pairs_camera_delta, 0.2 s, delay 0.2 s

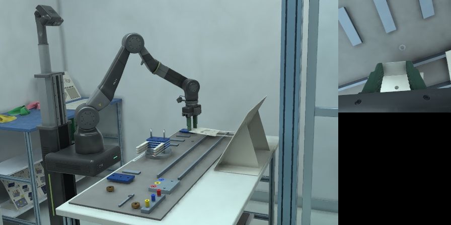R 123 83 1954, 4 98 21, 64 -19 74, 39. Base. Camera 585, -4 -98 -21

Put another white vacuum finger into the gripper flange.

position x=-38 y=-25 z=-39 rotation rx=+0.2 ry=+16.8 rz=+3.6 grip=-39 | base forward=+0 left=+0 turn_left=+0.0
